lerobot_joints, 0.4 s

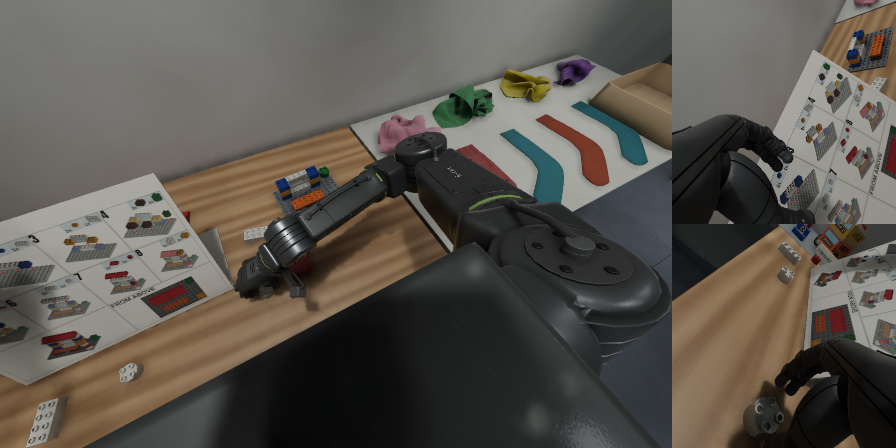R joints 65 27 -98 126 44 -54 29, 305 62 38, 0 0 -100, 20 98 0, 44, tips 13 11 104, 20 67 105, 6 68 105, -8 34 56, -18 33 50. L joints 120 98 -91 118 107 -80 -10, 381 384 317, 0 0 -100, -83 56 0, 44, tips 13 -11 104, 20 -67 105, 5 -68 106, -9 -34 55, -18 -33 50. Torso joints 666. Base. Camera 112 -28 559, 45 -23 -86, -45 -90 0
{"right_j1.pos": 65.2, "right_j2.pos": 27.3, "right_j3.pos": -98.4, "right_j4.pos": 126.3, "right_j5.pos": 43.7, "right_j6.pos": -54.3, "right_j7.pos": 28.6, "right_grip.pos": 54, "right_thumb_x.pos": 13.0, "right_thumb_y.pos": 11.1, "right_thumb_z.pos": 104.0, "right_index_x.pos": 19.9, "right_index_y.pos": 67.4, "right_index_z.pos": 105.3, "right_middle_x.pos": 5.5, "right_middle_y.pos": 67.8, "right_middle_z.pos": 105.0, "right_ring_x.pos": -8.2, "right_ring_y.pos": 34.1, "right_ring_z.pos": 55.8, "right_little_x.pos": -18.0, "right_little_y.pos": 32.9, "right_little_z.pos": 50.4, "left_j1.pos": 119.5, "left_j2.pos": 98.5, "left_j3.pos": -90.8, "left_j4.pos": 118.2, "left_j5.pos": 107.4, "left_j6.pos": -80.4, "left_j7.pos": -10.3, "left_grip.pos": 55, "left_thumb_x.pos": 12.7, "left_thumb_y.pos": -10.9, "left_thumb_z.pos": 104.2, "left_index_x.pos": 19.8, "left_index_y.pos": -67.0, "left_index_z.pos": 105.3, "left_middle_x.pos": 5.5, "left_middle_y.pos": -67.9, "left_middle_z.pos": 105.6, "left_ring_x.pos": -8.6, "left_ring_y.pos": -34.0, "left_ring_z.pos": 55.3, "left_little_x.pos": -18.2, "left_little_y.pos": -32.9, "left_little_z.pos": 50.0, "t1.pos": 665.5, "forward.pos": 0.0, "left.pos": 0.0, "turn_left.pos": 0.0}

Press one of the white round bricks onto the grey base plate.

{"right_j1.pos": 63.0, "right_j2.pos": 27.5, "right_j3.pos": -99.5, "right_j4.pos": 124.4, "right_j5.pos": 41.3, "right_j6.pos": -52.6, "right_j7.pos": 27.8, "right_grip.pos": 54, "right_thumb_x.pos": 13.0, "right_thumb_y.pos": 11.0, "right_thumb_z.pos": 104.0, "right_index_x.pos": 19.8, "right_index_y.pos": 67.6, "right_index_z.pos": 105.3, "right_middle_x.pos": 5.5, "right_middle_y.pos": 68.0, "right_middle_z.pos": 105.0, "right_ring_x.pos": -8.2, "right_ring_y.pos": 34.1, "right_ring_z.pos": 55.8, "right_little_x.pos": -17.8, "right_little_y.pos": 32.9, "right_little_z.pos": 50.0, "left_j1.pos": 119.5, "left_j2.pos": 98.5, "left_j3.pos": -90.8, "left_j4.pos": 118.2, "left_j5.pos": 107.4, "left_j6.pos": -80.4, "left_j7.pos": -10.3, "left_grip.pos": 55, "left_thumb_x.pos": 12.8, "left_thumb_y.pos": -10.5, "left_thumb_z.pos": 104.2, "left_index_x.pos": 20.2, "left_index_y.pos": -67.5, "left_index_z.pos": 105.4, "left_middle_x.pos": 5.5, "left_middle_y.pos": -67.8, "left_middle_z.pos": 105.6, "left_ring_x.pos": -8.6, "left_ring_y.pos": -34.1, "left_ring_z.pos": 55.0, "left_little_x.pos": -18.0, "left_little_y.pos": -32.9, "left_little_z.pos": 50.1, "t1.pos": 665.6, "forward.pos": 0.0, "left.pos": 0.2, "turn_left.pos": 0.0}
